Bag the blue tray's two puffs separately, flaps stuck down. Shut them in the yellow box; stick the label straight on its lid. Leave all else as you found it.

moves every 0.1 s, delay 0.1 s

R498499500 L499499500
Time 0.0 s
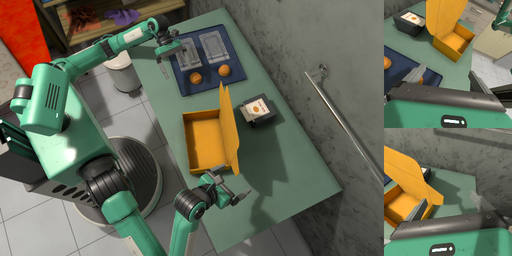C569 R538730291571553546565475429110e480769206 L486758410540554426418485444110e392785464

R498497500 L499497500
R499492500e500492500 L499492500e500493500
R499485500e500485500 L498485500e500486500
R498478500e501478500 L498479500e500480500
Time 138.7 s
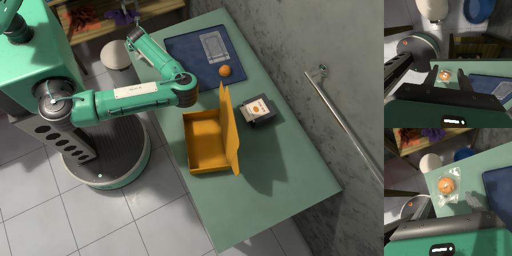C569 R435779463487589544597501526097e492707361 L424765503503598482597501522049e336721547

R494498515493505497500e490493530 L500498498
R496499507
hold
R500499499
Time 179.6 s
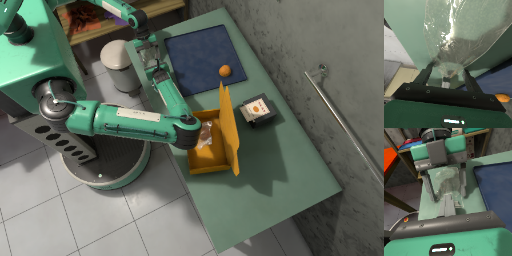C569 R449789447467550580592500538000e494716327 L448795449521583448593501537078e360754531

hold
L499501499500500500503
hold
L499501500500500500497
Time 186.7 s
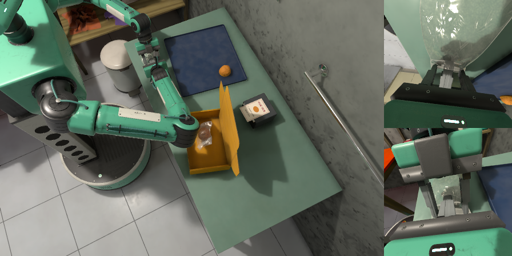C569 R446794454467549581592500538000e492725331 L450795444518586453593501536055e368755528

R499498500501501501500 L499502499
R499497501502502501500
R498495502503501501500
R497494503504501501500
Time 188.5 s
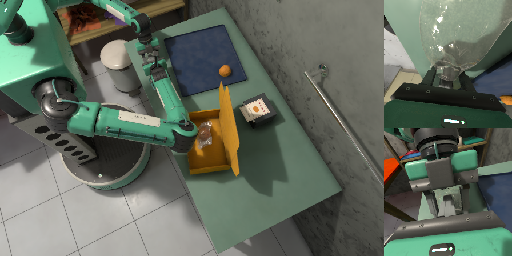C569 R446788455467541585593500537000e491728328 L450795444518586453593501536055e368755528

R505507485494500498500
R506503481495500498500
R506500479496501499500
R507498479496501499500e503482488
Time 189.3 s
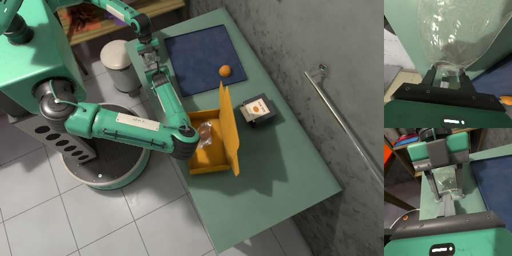C569 R452789440472555579594500533000e492719317 L450795444518586452593501536055e368755528

R500498498
R499499500
hold
R499499499 L499501499
R499498494499501500500 L499494500
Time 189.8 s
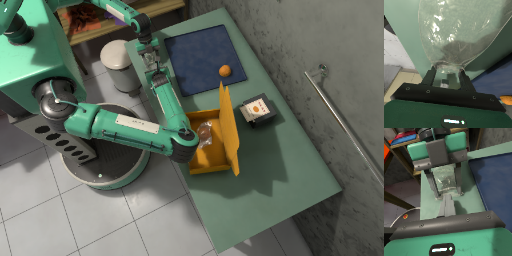C569 R452789440473556578595500533000e491720316 L450795444518586452593501536055e368755528

R499497488497502499500 L498485500
R499496482495504498500 L499474500
R499494480495505498500 L500468500
R500495481495504499500 L507469500
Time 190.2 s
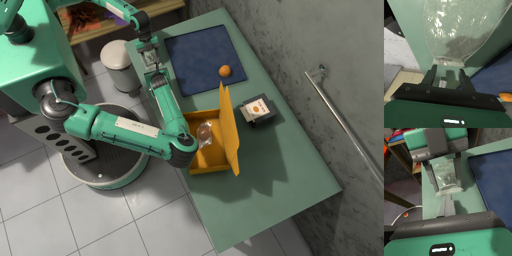C569 R452788436476559577595500530000e490721311 L450789444518586453593501536055e369753529

R500496486496503499500 L517474500
R500498492 L533480498
L545484496
L551488495500498500500e543493483
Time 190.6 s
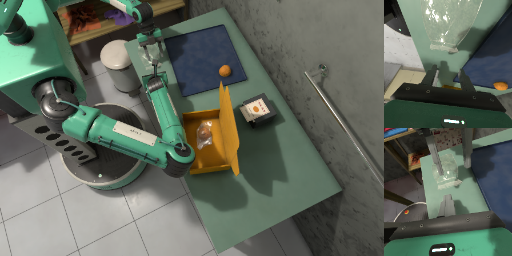C569 R452787430481564574597500525000e488722304 L457779444517586453593501536055e378750528

L552491495500494500500e540493482
L552494496500490499500
L553497496501487498500
L554499496501485498500
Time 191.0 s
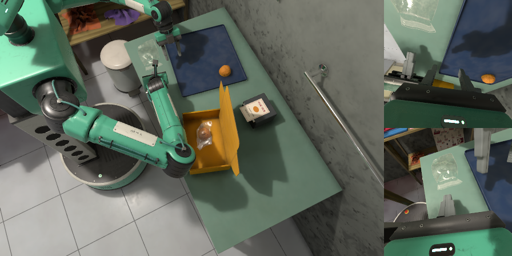C569 R452787429480564574597500525000e488722304 L482775442522586455589501545055e398747518

L554500495500483499505
L554501496500482498500
L554501496499482498508
L554501497499483498500
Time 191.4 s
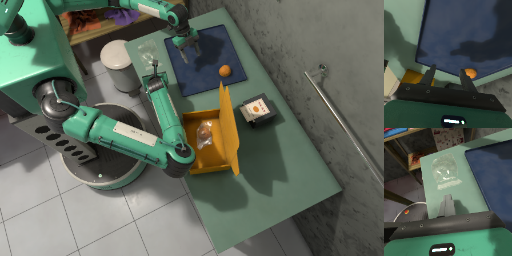C569 R452787429480564574597500525000e488722304 L503775440531586460578500562060e408746510

L554501497499483497511
L554501496499482497500
L553500497498482497506
L545500497498485497500
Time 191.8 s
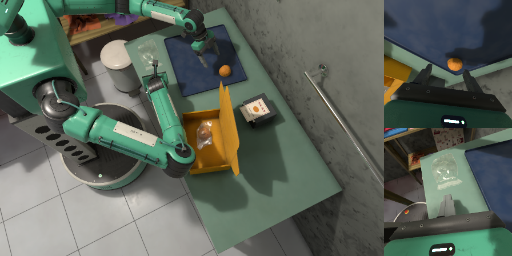C569 R452787429480564574597500525000e488722304 L526776439542585468561500579079e420743496

L534500499499488497500
L518499500500493498500
L505499501
hold
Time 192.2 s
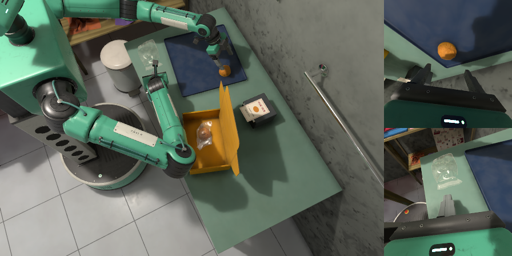C569 R453787429480564574597500525000e488722304 L542776437549583474546501589085e428739485

hold
hold
hold
R498500501
L498499501
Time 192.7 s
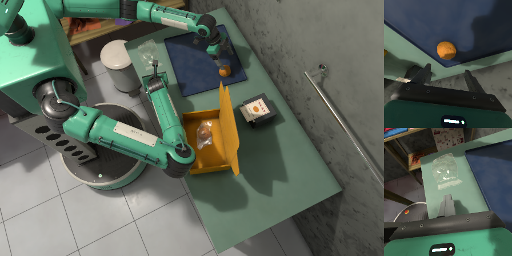C569 R452787429480564574597500525000e488722304 L542776437549583474546500589085e427739485

hold
hold
hold
L498508498500500500497e500501497
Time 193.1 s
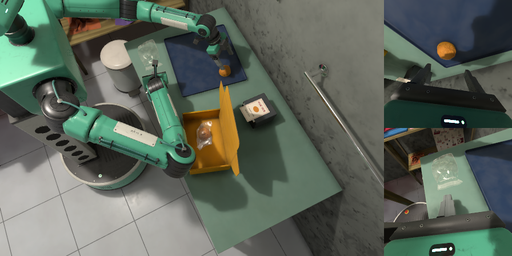C569 R452787430480564574597500525000e488722304 L541776438549583474546500589085e427739485

L497518495e499505495
L496526493500500499497e498510493
L496528494
L497525496500500500497
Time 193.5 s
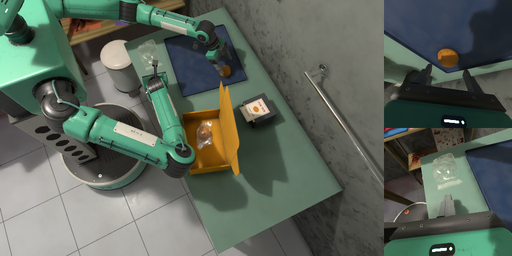C569 R452787429480564574597500525000e488722304 L541785435550583474546500589079e427741484

L499517498
L499508500
hold
hold
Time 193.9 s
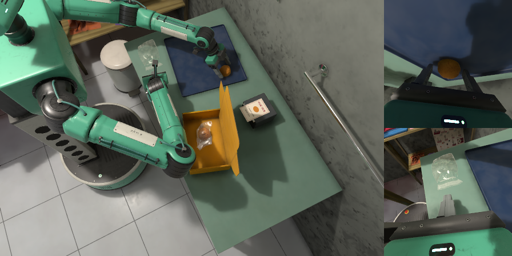C569 R452787429480564574597500525000e488722304 L541792435549583474546500589076e426745482

L498498500500500500497
hold
L499499500500500499497
hold
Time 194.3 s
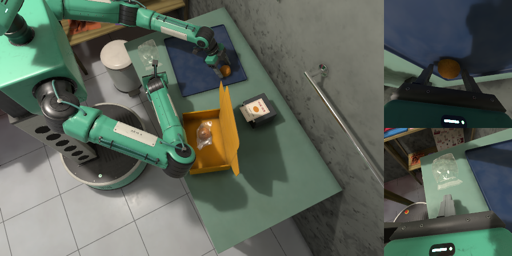C569 R452787430480564574597500525000e488722305 L540791435549583474546500589070e426745482

L499499501500500500497
hold
L499498500500500500497
hold
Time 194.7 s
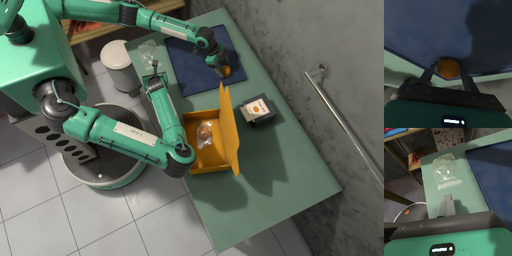C569 R452787430480564574597500525000e488722305 L541792435550583474546500589064e426745482

L498498500499500500497
hold
L498499501500500500497
hold
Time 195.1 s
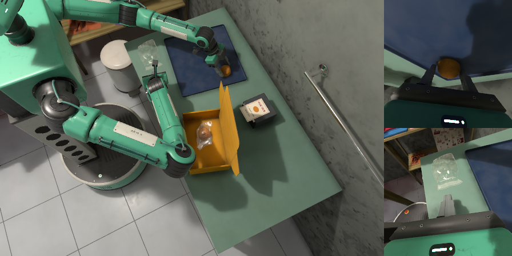C569 R452787430480564574597500525000e488722304 L541791435549583474546500589058e426745482

L499499500500500500497
hold
L499499500500500500497
hold
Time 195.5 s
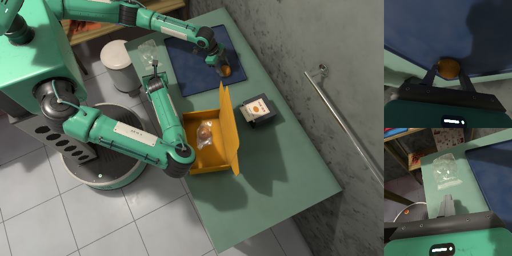C569 R452787430480564574597500525000e488722304 L541792435549583474546500589053e426745482

L498498501500500499497
hold
L499499501500500500497
L499499500
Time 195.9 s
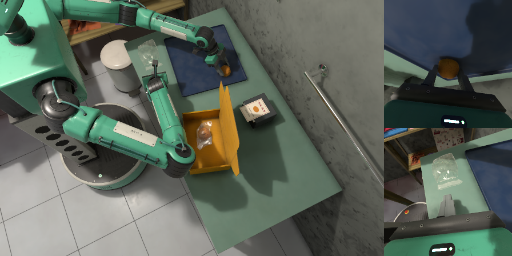C569 R452787430480564574597500525000e488722304 L541791435550583474546500589047e426745482

hold
hold
hold
L499487500
L499477500500500500503
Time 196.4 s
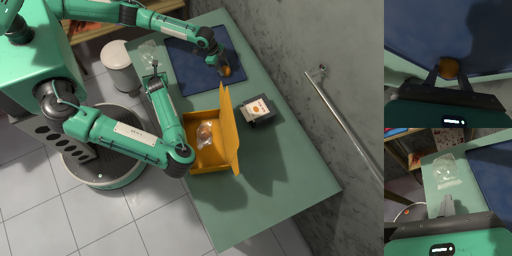C569 R452787430480564574597500525000e488722304 L541791435549583474546500589047e426745482

L499480501
L498492500
L498498500500500500497
hold
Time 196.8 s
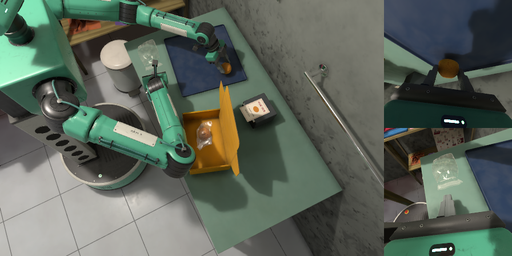C569 R452787430480564574597500525000e488722304 L541785435549583474546500589050e426743483

hold
hold
L497487500
L493475501500501500500
L480474503500504500503
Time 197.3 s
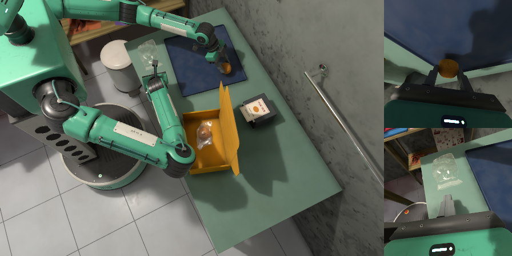C569 R452787430480564574597500525000e488722304 L540784435549583474546500589047e426742484

L464483506500507501500
R498499501 L453491507501510501500e476509535
L447494508501511501497e473509537
L444497507501512502500e470509535
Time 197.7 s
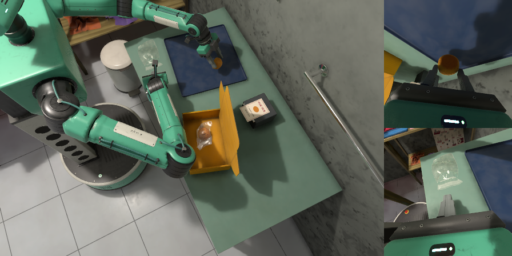C569 R452787430480564574597500525000e488722305 L528776437547584471554499584050e420743495

L444498507501512502500e469508532
R503500497 L444498507501512502500
R508502494500501500500 L443498508501512502500
R510502493500502500500 L443498508501512502500
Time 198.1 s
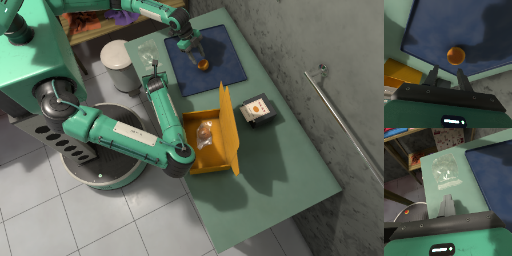C569 R453787429480564574597500525000e488721304 L505774440540585465567499574047e407747509

R509501493 L444498507501512502500
R506500496 L444498506501513502500
L444498505501513502500
L443500501501514502500
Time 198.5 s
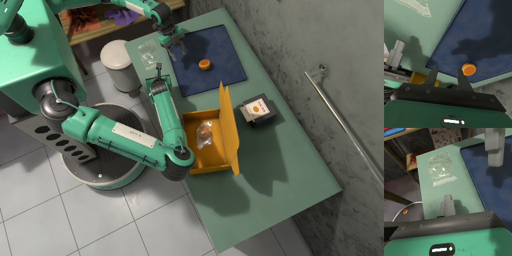C569 R457787427482564575597500524000e487719301 L482774443532586461579499561047e393748521

R498500500 L444502496501515502500
L448506493501515502500
L454511492501514502500
L469518495501509502500
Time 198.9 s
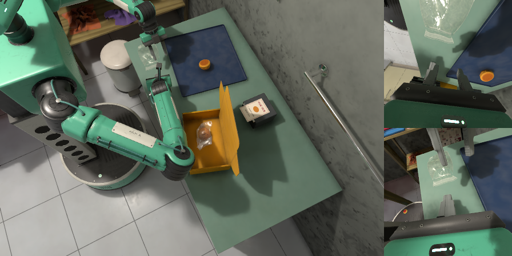C569 R457788427482564575597500524000e487719302 L459774442521588457590500544047e381748528

L485524497501505501500
L495524499
L498521499
L499511500
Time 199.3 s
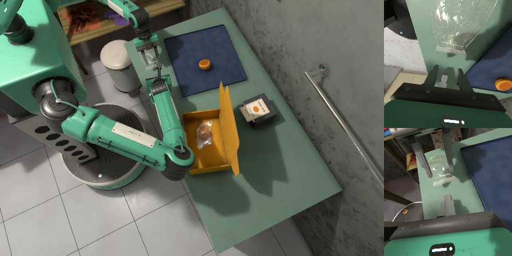C569 R457788427482564575597500524000e487719302 L451785441516588456593501536047e375751528

hold
L499500500
hold
hold
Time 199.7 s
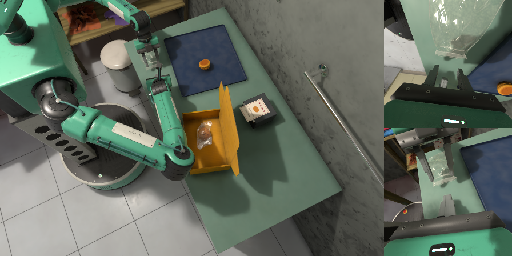C569 R457788427482564575597500524000e487719302 L451787441516588456593501536047e375752528

hold
L501491500
L504482499
L508476499
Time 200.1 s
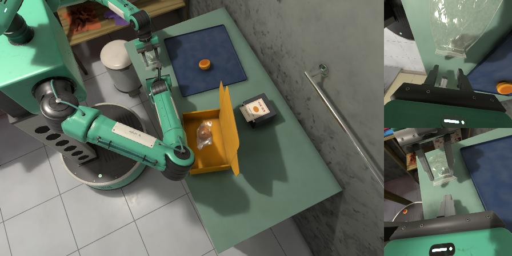C569 R457788427482564575597500524000e487719302 L451785441516588456593501536047e375751528

L514475499502499501500
L526482501506497504500e537485491
Re501499503 L539491501510495507503
L548498502513494508500
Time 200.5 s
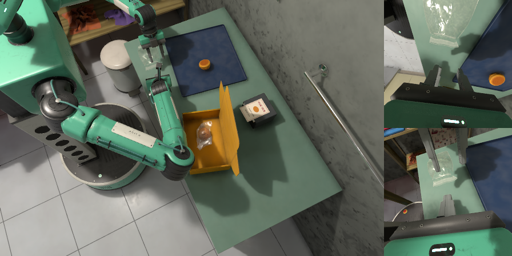C569 R457788427482564575597500524000e487719302 L460777441514591462592502538047e385747526

L551500502515494509506
L551500502515494508500
L551501502515494508509
L551501503516494507500
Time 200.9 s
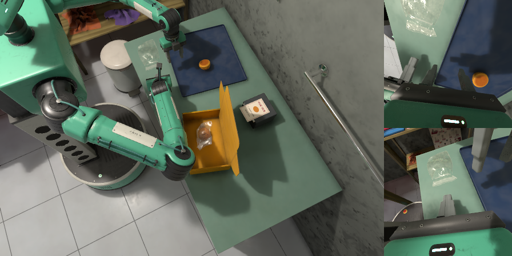C569 R457788427482564575597500524000e487719302 L482777442504598482588505547063e408739514

L551500504516494507511
L552500504516494507500
L550500503516494506508
L542500502514495504500
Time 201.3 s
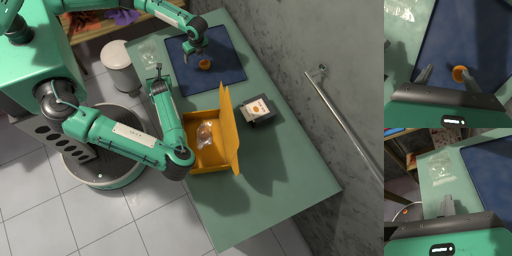C569 R457788427482564575597500524000e487719302 L504778443492600504583504555082e427729494

L532500503511496503500
L517499503
L505499502502499500500
hold
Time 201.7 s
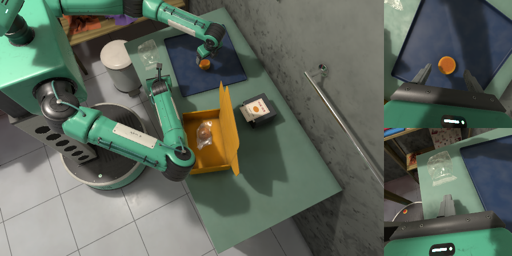C569 R457788426482564575597500524000e487719302 L516778443487598516581501559083e438721474

L499500501
hold
L499501500500500499497
L497507499500502499496
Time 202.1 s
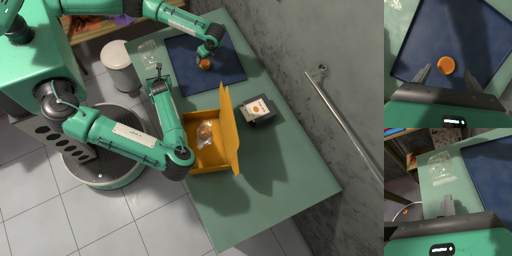C569 R457788427482564575597500524000e487719302 L516778443487598517580500560083e438721474

L496515499500504500500
L497521500500504500497
L498522501500503500500
L497519501500501500497
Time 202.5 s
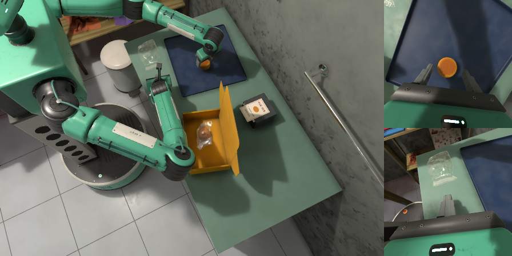C569 R457788427482564575597500524000e487719302 L515785443489598517583500556076e437724474

L497513501
L498506501
L498502501
Le502496498
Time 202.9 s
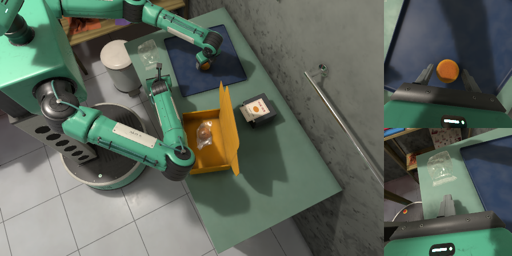C569 R457788427482564575597500524000e487719302 L515790443488598517583500555073e436727473

L498499501500500500497
L499498501
L499498500500500500497
hold
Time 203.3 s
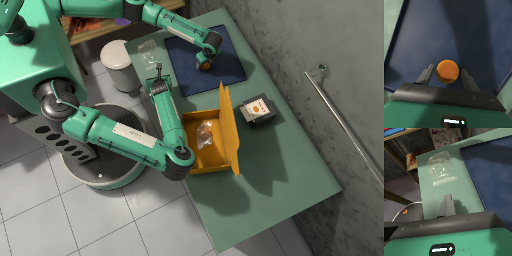C569 R457788427482564575597500524000e487719302 L515790443488598517583500555067e437726473

L498499500500500500497
hold
L498499501500500499497
hold
